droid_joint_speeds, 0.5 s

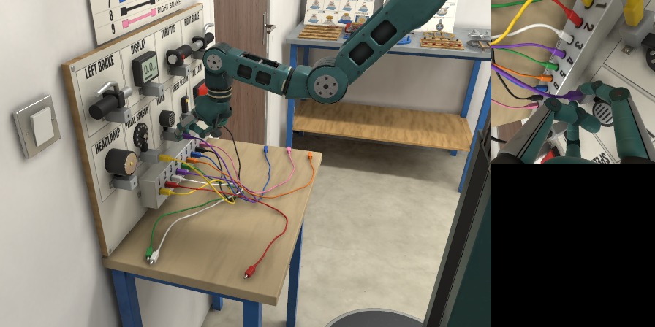R joints 0 32 72 0 -103 -1, 654 0 989, 66 1 -75, 75 0 66, 33, tips 0 29 106, 20 12 150, -20 11 150. Torso joints 816. Base. Camera 196 970 1511, 25 -83 -50, -96 -29 0

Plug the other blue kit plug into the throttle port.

[0.00, -0.04, 0.14, 0.00, -0.11, 0.00, 0.76, 0.000, 0.000, 0.000, 0.000, 0.000, 0.000, 0.000, 0.000, 0.000, 0.000, 0.000, 0.000, 0.000]
